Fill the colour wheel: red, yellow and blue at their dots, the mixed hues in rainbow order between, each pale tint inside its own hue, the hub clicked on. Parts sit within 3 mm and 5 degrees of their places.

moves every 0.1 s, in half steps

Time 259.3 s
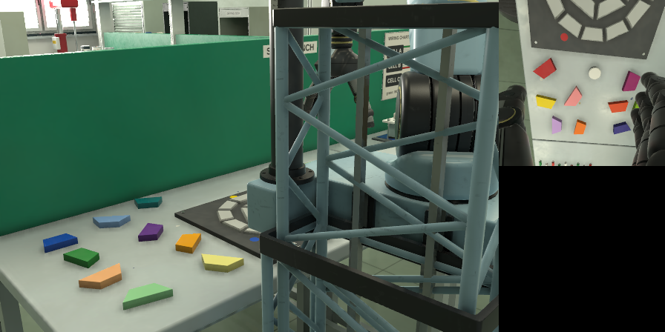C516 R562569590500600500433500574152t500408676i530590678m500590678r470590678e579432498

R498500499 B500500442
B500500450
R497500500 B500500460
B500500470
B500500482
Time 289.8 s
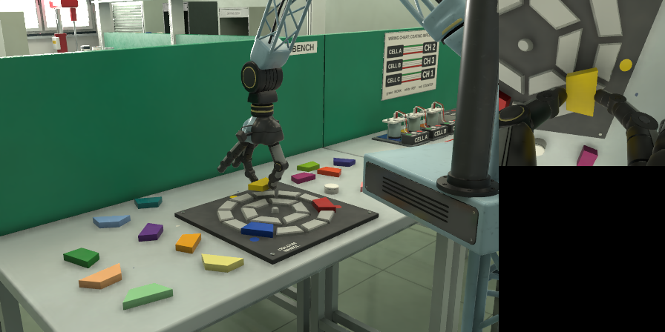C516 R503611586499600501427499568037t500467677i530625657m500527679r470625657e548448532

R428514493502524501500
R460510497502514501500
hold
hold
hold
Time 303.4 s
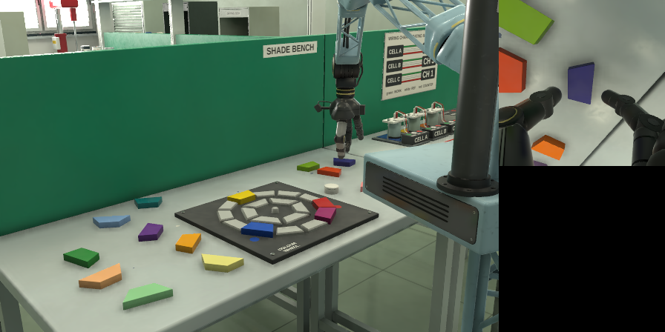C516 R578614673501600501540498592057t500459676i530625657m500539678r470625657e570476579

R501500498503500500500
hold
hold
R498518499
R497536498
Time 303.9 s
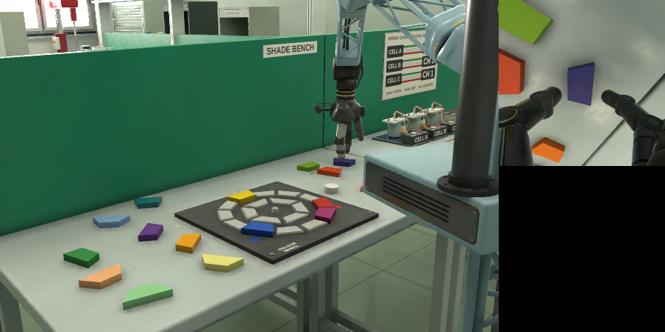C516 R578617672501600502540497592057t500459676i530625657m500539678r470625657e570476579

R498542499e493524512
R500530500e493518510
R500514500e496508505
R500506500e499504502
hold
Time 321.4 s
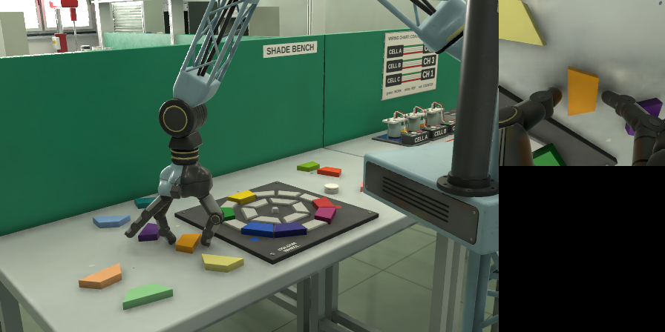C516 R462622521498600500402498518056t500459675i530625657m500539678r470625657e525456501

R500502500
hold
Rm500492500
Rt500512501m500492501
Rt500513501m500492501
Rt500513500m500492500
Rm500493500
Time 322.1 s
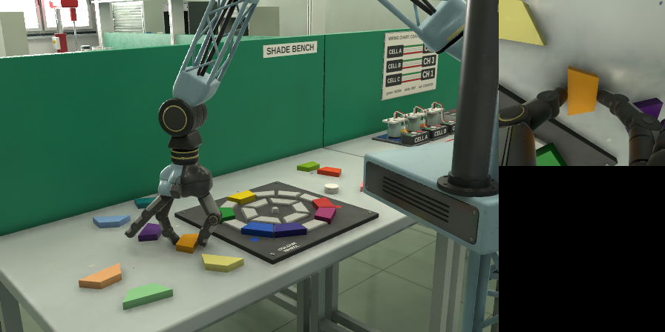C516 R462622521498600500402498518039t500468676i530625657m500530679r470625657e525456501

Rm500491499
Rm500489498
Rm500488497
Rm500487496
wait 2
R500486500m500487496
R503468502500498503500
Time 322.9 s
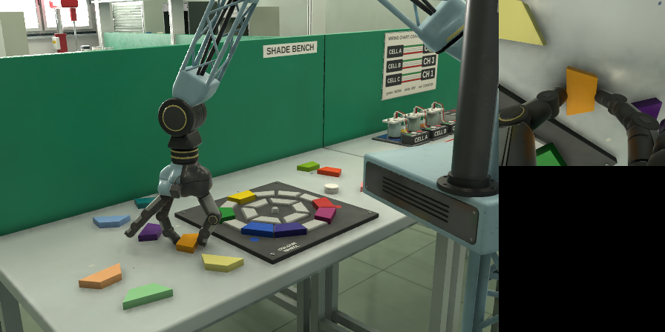C516 R462621521498600500402498518037t500467677i530625657m500528679r470625657e526456501

R514454518500484503500
R527452540502468501500
R539458564500452500500
R551466576500440500500
R556474582500436500500
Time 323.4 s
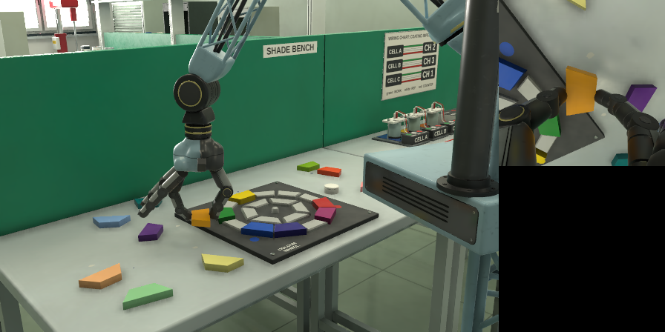C516 R470610533497600500401497484037t500467677i530625657m500527678r470625657e538447512

R554486581501436498500
R553498582501438498500
R552502584500438500500
R556500585500436500500
R556500585500434500500
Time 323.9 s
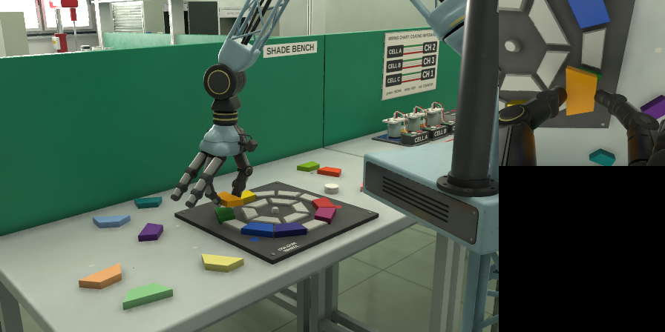C516 R484609555497600499428497431037t500467677i530625657m500527678r470625657e552446533

R556502585498434499500
R557506588501434498500
R557508588500432500500e552514567
R557510588500430500500e557518568
R559512592500430500500
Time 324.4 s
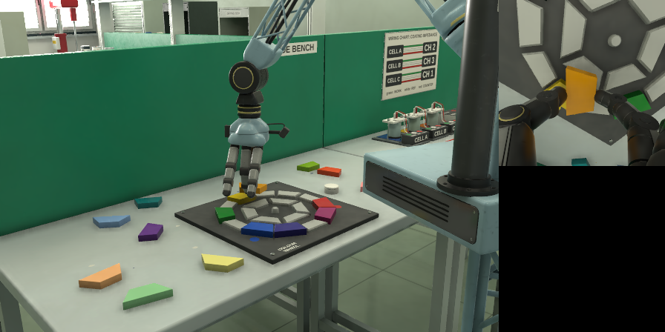C516 R499610578499600497484497401037t500467677i530625657m500527678r470625657e567450553

R551514578502442501500
R536514555502458501500
R518510529500476500500
R506504512501492498500
hold
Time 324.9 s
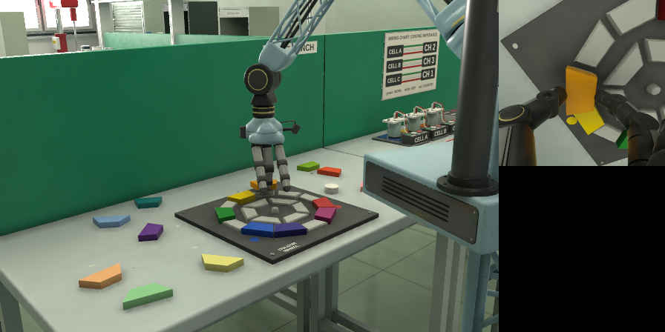C516 R508613591500600497518497402037t500467677i530625657m500527678r470625657e576455563

R500500497
R503500500
R503500500500500500500
R500502497
R494510495506500499500
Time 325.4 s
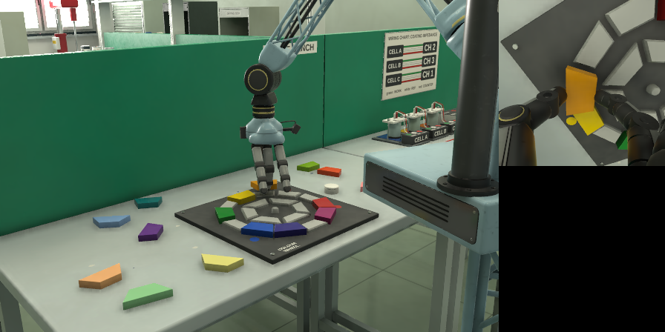C516 R508613591500600497518497402037t500467677i530625657m500527678r470625657e575454563

R494516495
R495518496504500498500
R500520500
R502518501
R500512500
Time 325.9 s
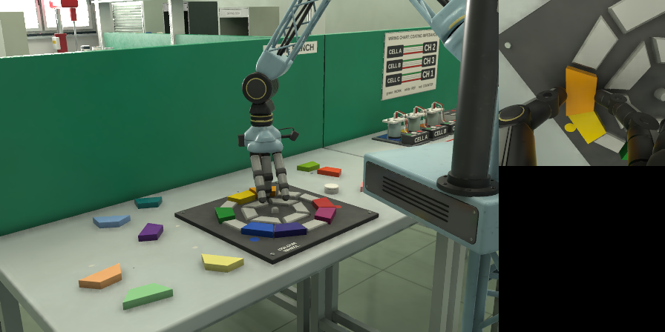C516 R507618590501600500518500402037t500467677i530625657m500527678r470625657e571456562

hold
hold
Rm500497500
Rt500502500m500499500
Rt500499500m500499500
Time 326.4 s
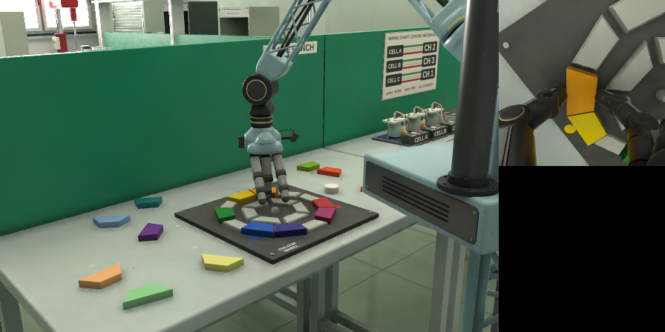C516 R507619590501600501518500402038t500467677i530625657m500529679r470625657e570457563

Rm500499499
R500498500t500499500m500500499
Rt500499500
R500496500t500498500m500502500
R500494500t500494500m500506500
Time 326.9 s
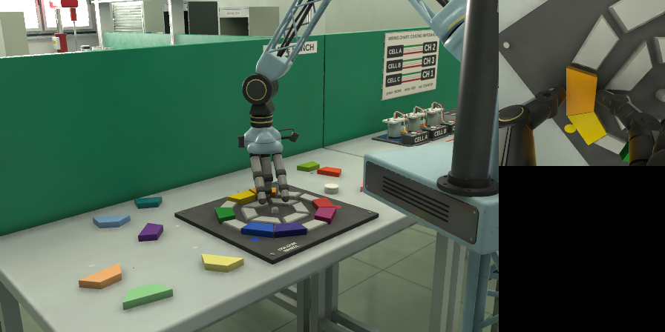C516 R507619590501600501518500402042t500465677i530625657m500530678r470625657e570456562

R500482500t500492499m500509500
R503470502t500495499
R516462515500506500500
R536462535499514502500
R560470560499524502500
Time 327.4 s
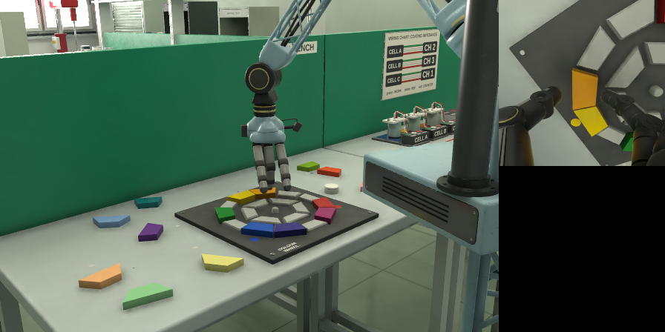C516 R510611594501600501513500401056t500459676i530625657m500539678r470625657e576452561

R580482580497532500500
R590492590497536500500
R593498595498538499500
R595502597500538500500
R593504595499538502500
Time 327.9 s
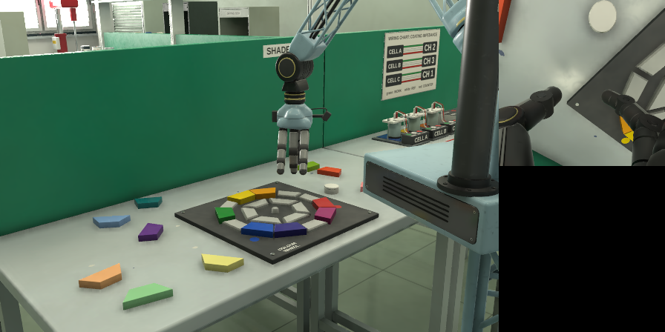C516 R534608617500600499481499402057t500459676i530625657m500539678r470625657e591452567

R596508595499538502500
R595510594500538500500e538522529
R588516589500536500500e533526530
R580520580500532500500e532530531
R563522563500524500500e524528528
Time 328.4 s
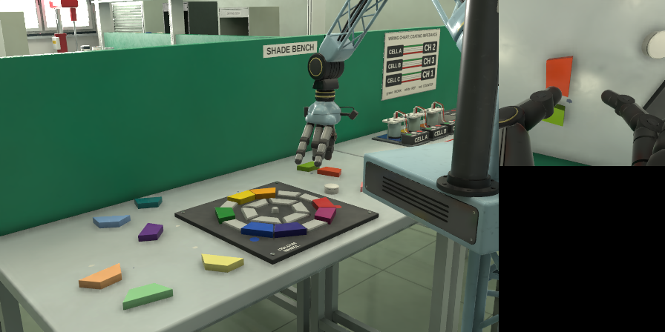C516 R555611640499600498451497413057t500459676i530625657m500539678r470625657e603459576

R540518540500516500500
R517510518
hold
R500500500
hold
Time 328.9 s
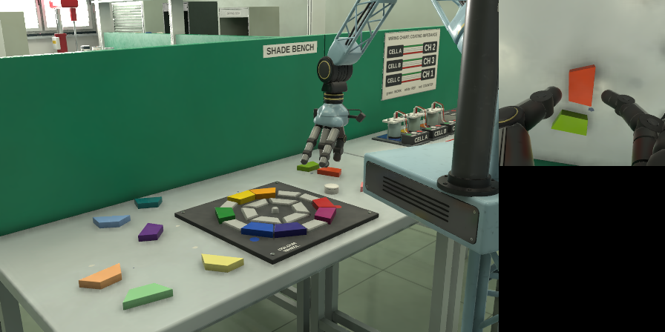C516 R563615647498600497443497418057t500459676i530625657m500539678r470625657e605462579

hold
hold
R499518502
R495536504
R495542504
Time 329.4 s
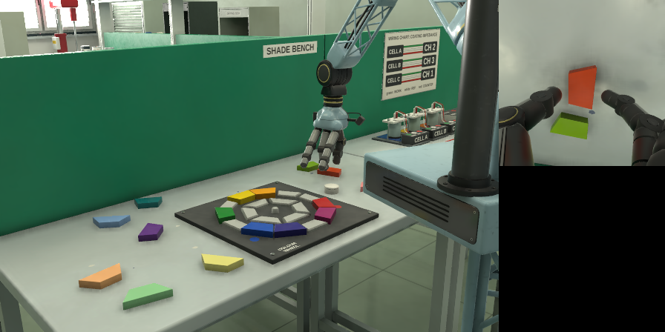C516 R563618647498600497443497418057t500459676i530625657m500539678r470625657e604465581

R499532502
R500516500
hold
hold
Rm500491500
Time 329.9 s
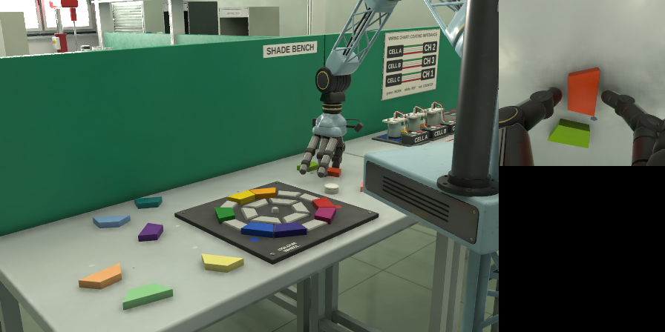C516 R562622648499600498443498418056t500459676i530625657m500539678r470625657e603467582

Rt500512500
Rt500514500m500491500
Rm500492499
Rt500508499
Rm500491499
hold
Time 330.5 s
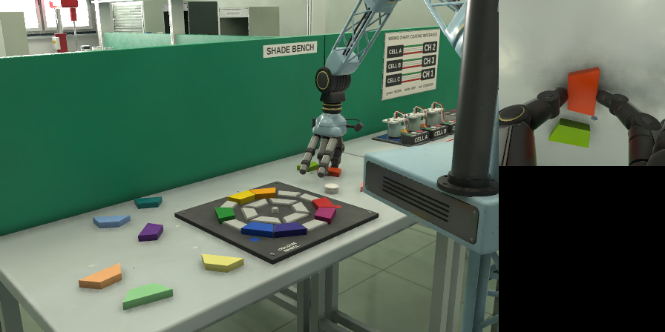C516 R562622648499600498443498418038t500468676i530625657m500529679r470625657e603467582

Rm500490499
Rm500489498
Rm500487496
hold
R501504498
R501502498m500487496
R501486498
R502470497500504500500
R498454489500518500500m500496499
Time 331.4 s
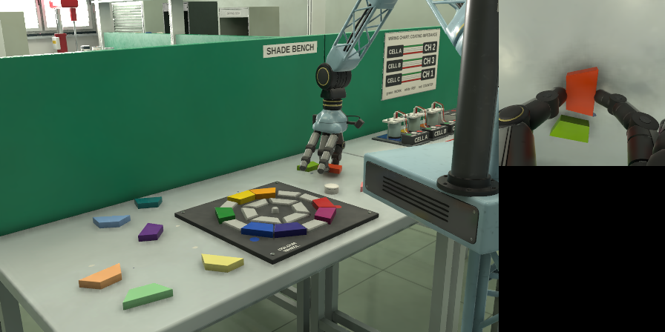C516 R563619647499600498442498419037t500467676i530625657m500527679r470625657e603465581

R490450473499538502500m500494499
R482456454499564502500m500491498
R479462442500584500500m500488497
R475476434498592499500
R475490434498594499500m500487497
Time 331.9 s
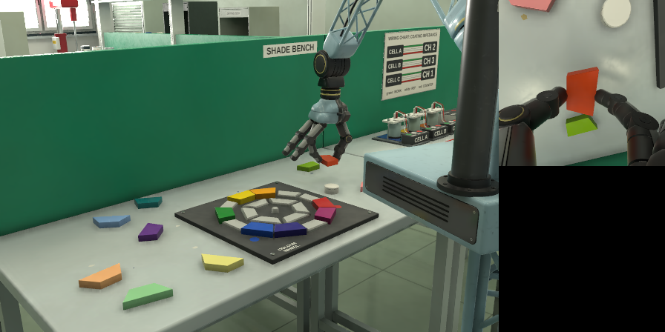C516 R558609635497600500406497467037t500467676i530625657m500528679r470625657e595452568

R478500433498594499500
R478500433498594499500e432474447
R476500432498596499500e430476443
R473498432498596499500e433480442
R476500432498594499500e438482443
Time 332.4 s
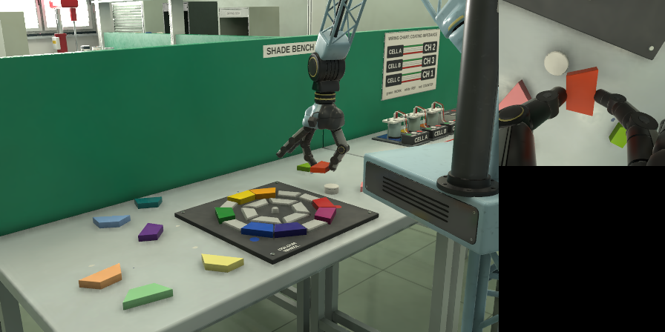C516 R551609615498600501421498561037t500467677i530625657m500527679r470625657e577445553

R475500434498594499500e439484441
R476502432498596499500e439488441
R475502434498596499500e439490439
R475500434500594500500
R475504434498594499500
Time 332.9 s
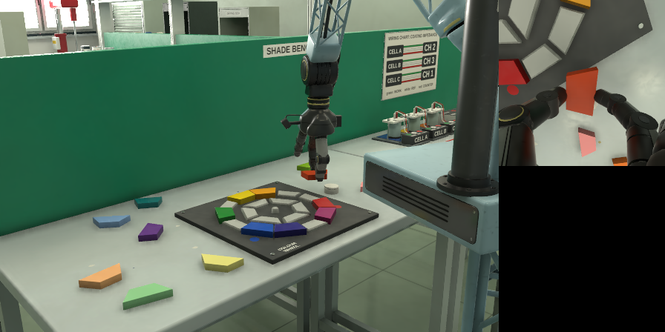C516 R544609598500600502498498600037t500467677i530625657m500527679r470625657e562442537

R478508433498596499500
R477512435498594499500
R477514438498590499500
R481516448498574499500
R486516465500550500500
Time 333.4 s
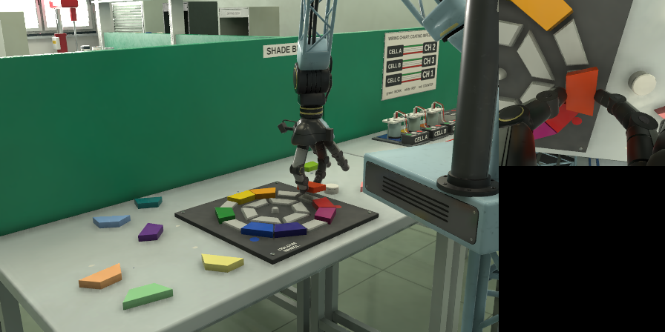C516 R539612582501600501570498571037t500467677i530625657m500527679r470625657e548444523

R494510481500526500500
R499504494500510500500
hold
R500500500
hold
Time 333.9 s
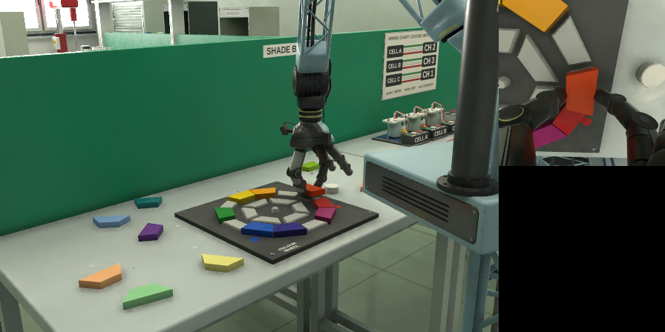C516 R538613580501600501576498565037t500467677i530625657m500527679r470625657e546444521

R501506498503500500500
R500518497504500501500
R500522497504500501500
R503520500
R503512500
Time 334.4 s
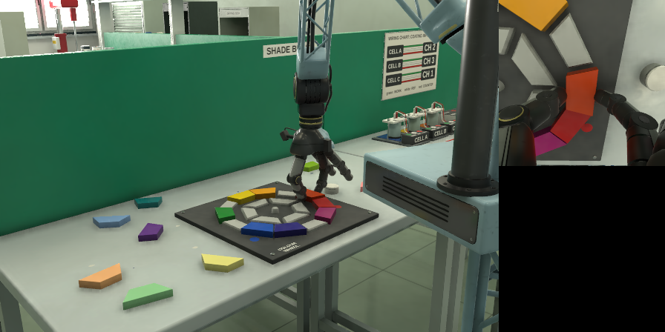C516 R538618580501600503576497565037t500467676i530625657m500527679r470625657e545446523

hold
R500500500
hold
Rt500506499m500497499
Rt500502500m500499500
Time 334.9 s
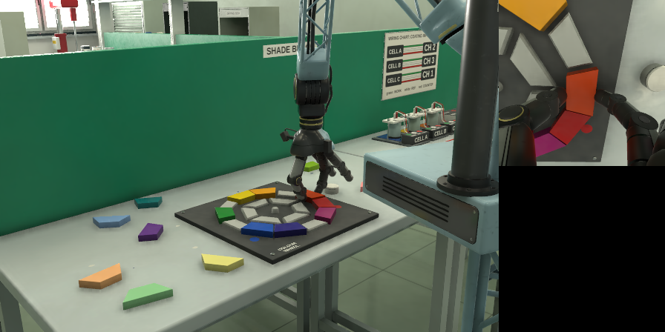C516 R539618580501600504576497565038t500467676i530625657m500528679r470625657e545446524

Rt500499500m500499500
Rm500499500
Rt500498500m500500499
Rt500498500
R500498500t500497500m500501499
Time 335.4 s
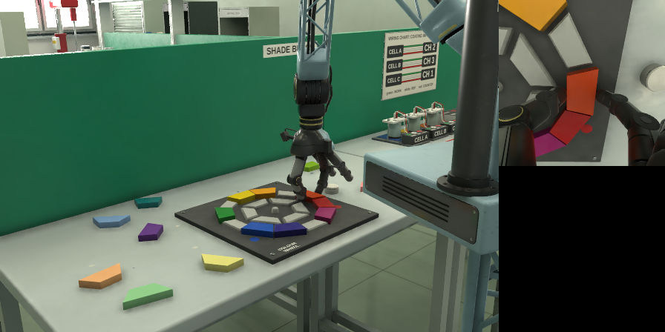C516 R539618580501600504576497565040t500466676i530625657m500530679r470625657e545446524

Rt500492500m500506500
R500496500t500488499m500511499
R498486499t500486499m500509499e498494483
R498474499t500487499m500505499
R511466508500508500500t500493500m500501500
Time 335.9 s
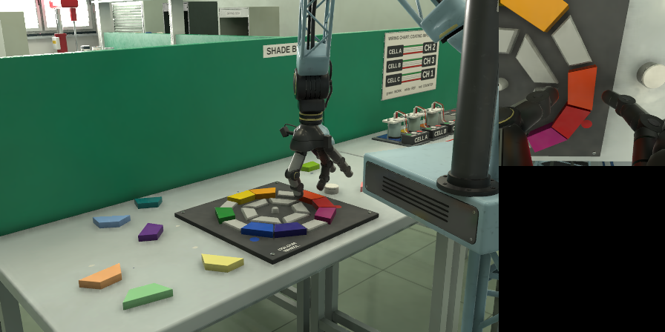C516 R539614580501600504576497565063t500453675i530625657m500539678r470625657e545445521

R531460526500520500500t500502500m500499500
R558470549498538499500t500506501
R579486567498554499500
R594498581498564499500t500504500
R601500586500568500500
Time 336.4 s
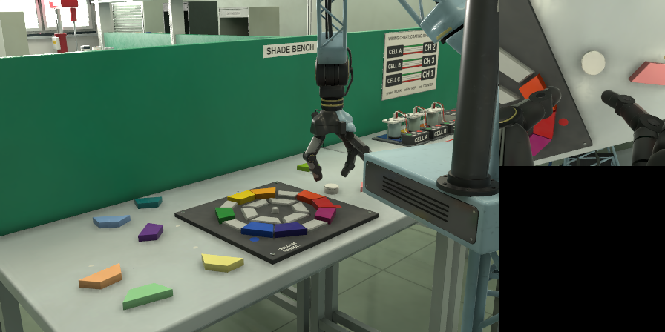C516 R555609594502600502595497532058t500458676i530625657m500539678r470625657e548445525

R602498587500570500500
R603500585500570500500t500501500e496540565
R602502587500568500500
R601502586500568500500
R602504587500568500500
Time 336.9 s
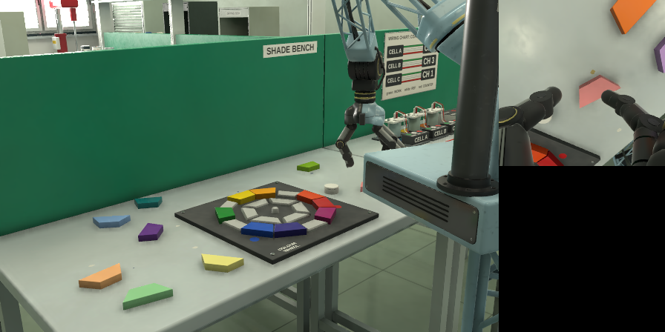C516 R585609619502600499592498461057t500459676i530625657m500539678r470625657e548455544

R603510585500568500500
R599516582500566500500
R592520577500562500500e517566578
R573520560500548500500e515558564
R550518543503532500500
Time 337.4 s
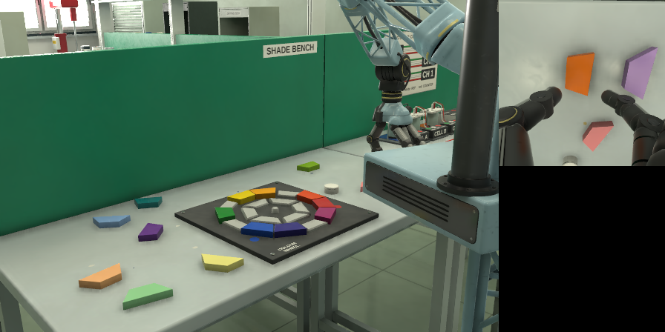C516 R608613639501600497559497419056t500459676i530625657m500539678r470625657e553472565

R526512522503518500500
R510504507
hold
hold
hold
hold
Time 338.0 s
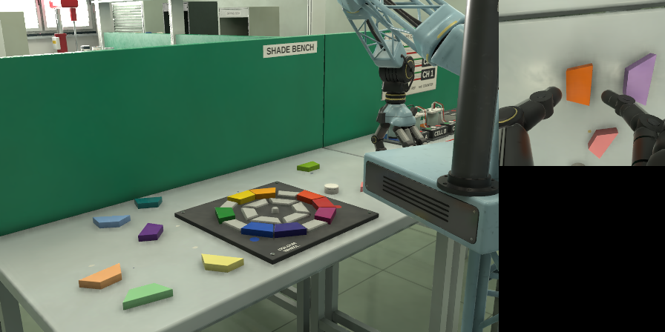C516 R610614641501600498555498416056t500459676i530625657m500539678r470625657e554475568

R498518503
R495534506500498500500
R496538505
R499530502
R500516500
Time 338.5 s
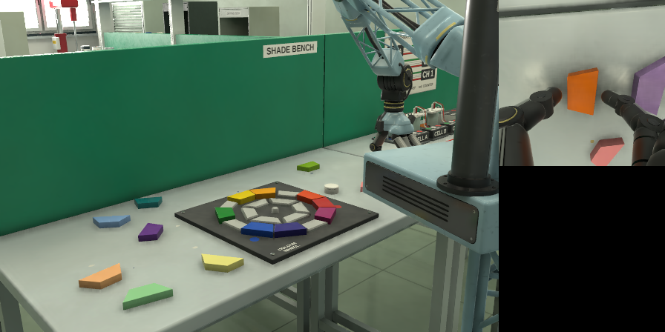C516 R610621641501600498555497417056t500459676i530625657m500539678r470625657e554479571

hold
hold
hold
Rt500509500m500492500
Rt500514500
Rm500492500
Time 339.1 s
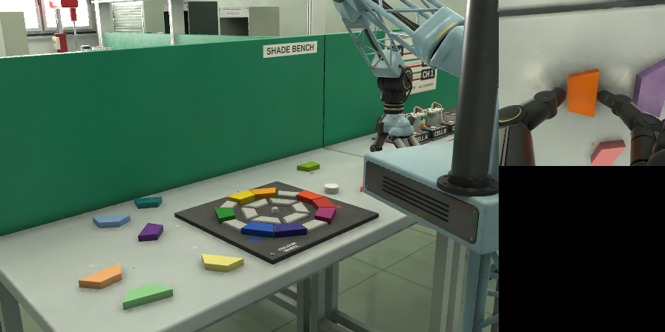C516 R609622642501600498555498417042t500467676i530625657m500532678r470625657e554479572

Rt500508500m500492500
Rm500492500
Rm500491500
Rm500490499
Rm500488497
Rm500487496
hold
Rm500487496
hold
R500500500
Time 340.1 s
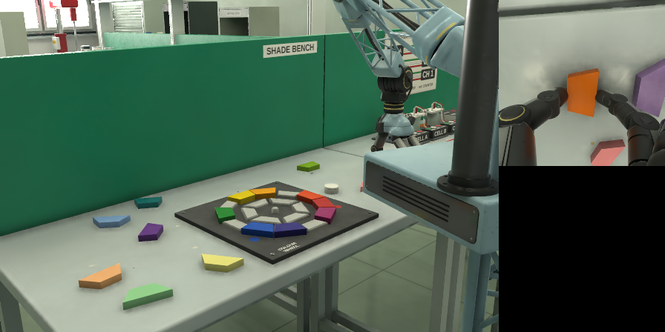C516 R610622641501600498555498417037t500469677i530625657m500529679r470625657e554479571

R500486500
R497468498500498500500
R478454486500484500500
R456452472498468499500e479456452
R424456455498444499500e473444432
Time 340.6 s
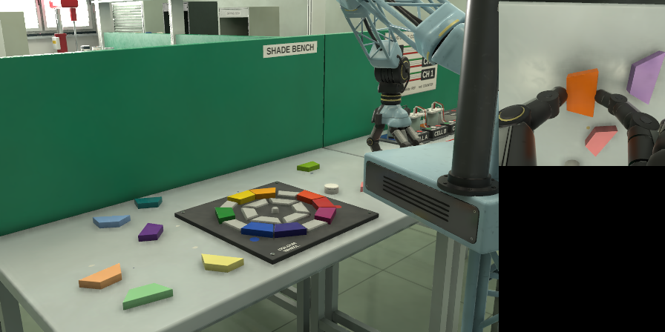C516 R606615640501600498562498422037t500467677i530625657m500528679r470625657e553472565

R397464440500424500500e476434419
R386478429500414500500e480436417
R381492425500412500500e485446424
R379500429500412500500e489454429
R379500429499412502500e492458434
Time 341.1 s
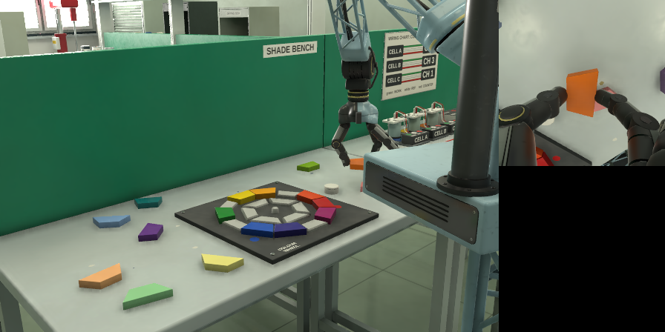C516 R575609621502600500600498491037t500467677i530625657m500528679r470625657e548456544

R378500426499410502500
R378502426500410500500
R380504427500412500500
R381508428499414502500
R386512432499416502500
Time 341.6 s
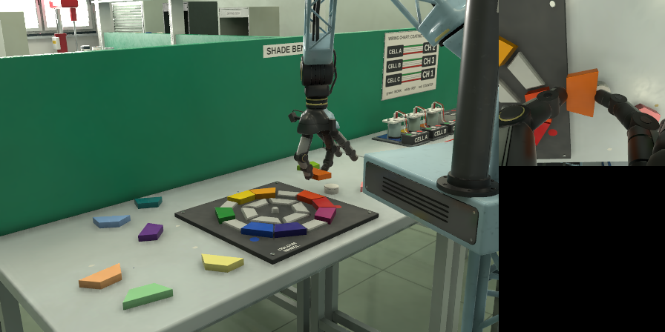C516 R542610601502600502573497568037t500467677i530625657m500528679r470625657e546448529

R397514437499424502500
R423514452499444502500
R450512470499464502500
R478508486499482502500
R494502495
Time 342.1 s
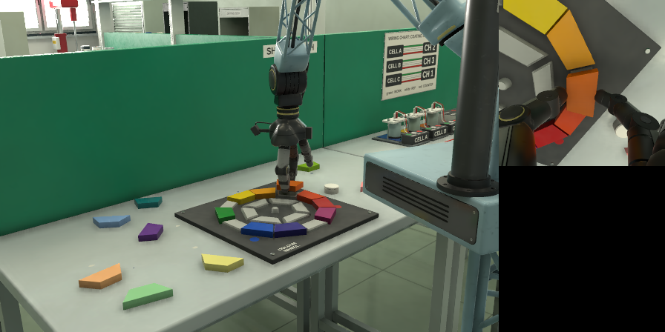C516 R524613590501600502534498594037t500467677i530625657m500528679r470625657e544448526

hold
hold
R500512503496500502500
R500522503493500502500
R502526504495500504500
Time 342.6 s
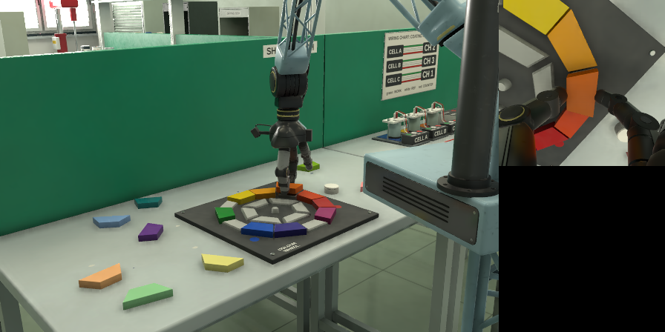C516 R524616590500600499534501594037t500467677i530625657m500528679r470625657e544450529

R502522501
R501514498
R500504500500500500500
hold
R502498501
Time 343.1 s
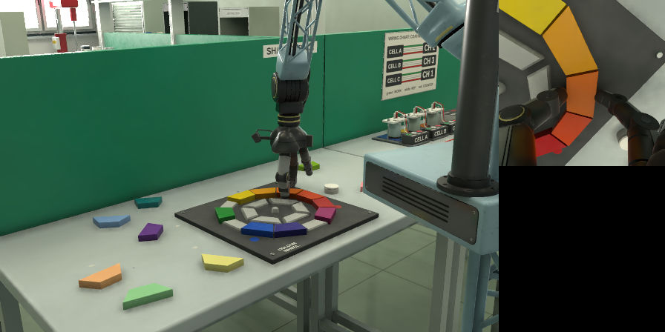C516 R524619590499600498534502594037t500467677i530625657m500528679r470625657e544451532

Rt500504499m500497500
R500500500t500501500m500499500
Rt500499500m500501500
hold
Rt500499500m500500499
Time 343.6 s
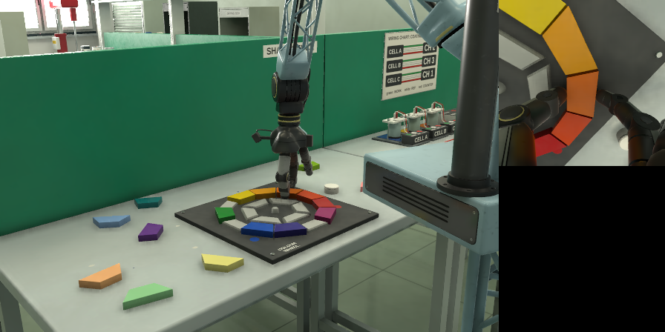C516 R524619590499600498534502594040t500466677i530625657m500530679r470625657e544451532

Rt500499500m500501500
R500498500t500497500m500503500
R500496500t500493499m500506499
R501492498t500492499m500508499
R501482498t500495499
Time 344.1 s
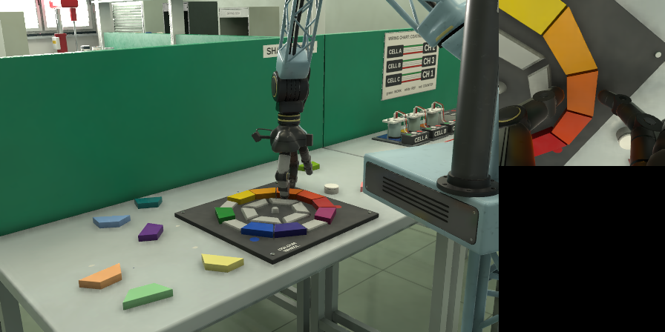C516 R524618590499600498534502594051t500461677i530625657m500535678r470625657e544451532

R502472504500498500500m500504500e503486480
R507462520501490498500e510486487
R515462544501482498500e518488506
R525472576500470500500t500501500e526498535
R533484602500458500500
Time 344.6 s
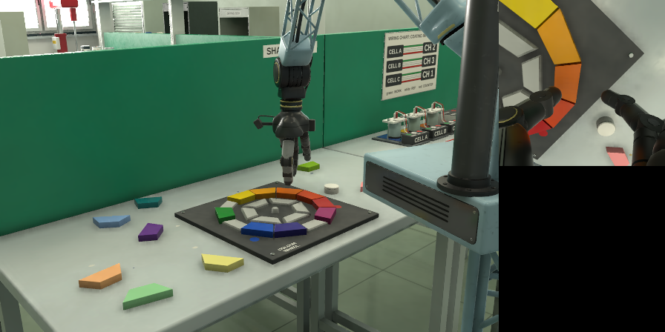C516 R527610596499600499524501597057t500459676i530625657m500538678r470625657e548448532

R538492616503452500500
R541498618503452500500
R543500620503450500500
R541502621503450502500
R541506621503452502500
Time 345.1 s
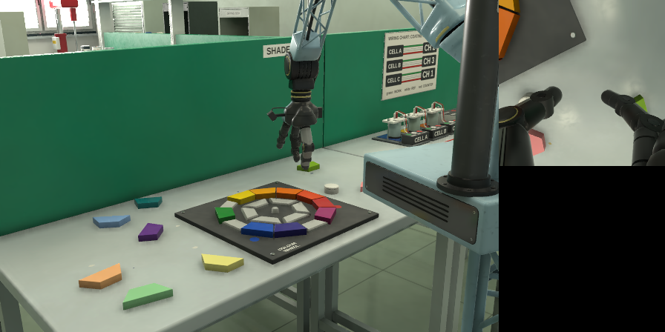C516 R537609628500600500479500598056t500459676i530625657m500538678r470625657e558455553

R541510618504452501500
R539516614504454501500
R535520604503458502500
R528520579503468502500
R517518550503480502500
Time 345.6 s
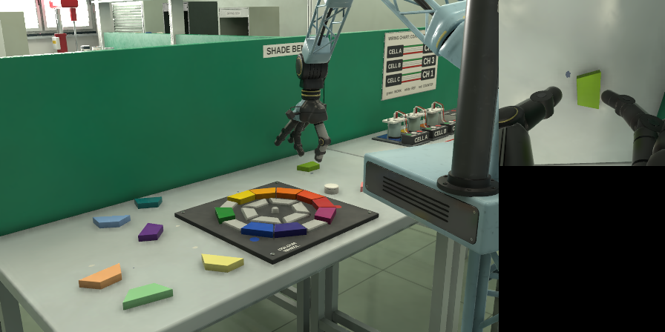C516 R547612657499600501440498580056t500459676i530625657m500539678r470625657e569468572

R506510522
R500502507502498501500e494504501
R498500499e491500496
Re495500496
hold
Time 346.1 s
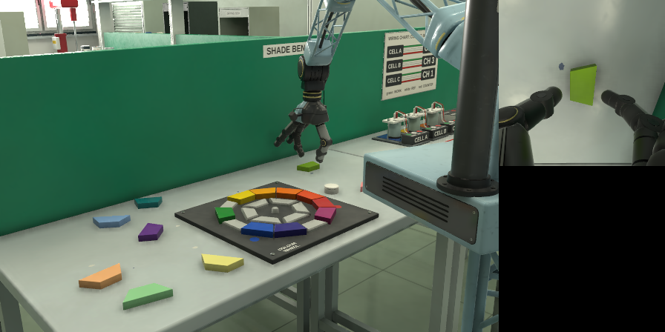C516 R548614662498600502435497576056t500459676i530625657m500539678r470625657e569470574

hold
R499518502
R499534504
R502540504
R502530501
